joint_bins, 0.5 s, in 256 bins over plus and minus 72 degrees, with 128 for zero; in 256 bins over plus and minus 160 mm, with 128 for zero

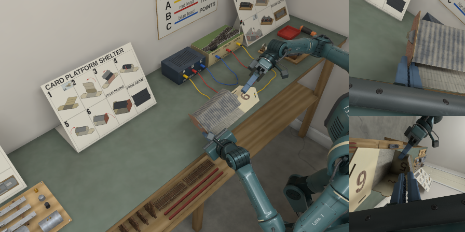R joints 74 45 -62 114 -85 46 -124, 466 -6 1086, 26 86 -44, -27 51 82, 5. L joints 19 37 -15 118 -128 52 19, 540 169 970, 75 -54 -36, -43 -83 35, 1. Torso joints 360. Base. Camera 245 937 1894, 34 -61 -71, -88 -47 -2

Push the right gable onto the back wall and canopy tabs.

108 161 140 147 149 123 104 0 128 128 128 128 128 128 128 8 128 128 128 128
